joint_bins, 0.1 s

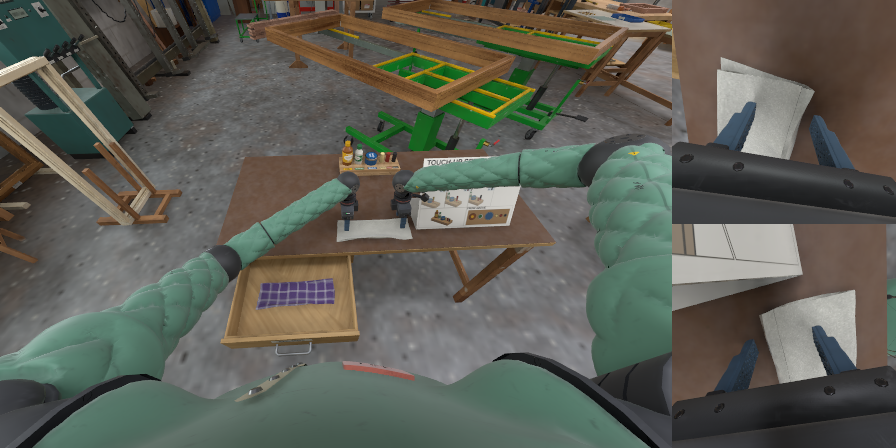R joints 82 44 -117 93 -101 66 -35, 751 -322 871, -8 -14 -99, -100 3 7, 65. L joints 43 11 -61 82 45 -99 145, 750 -80 869, -8 1 -100, 100 -1 -8, 65. Torso joints 888. Base. Head -3 52. Camera 143 -8 1639, 61 -3 -79, -5 -100 0

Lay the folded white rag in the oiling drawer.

127 127 128 127 127 127 129 129 127 127 128 126 128 129 127 129 128 128 128 128 128 128
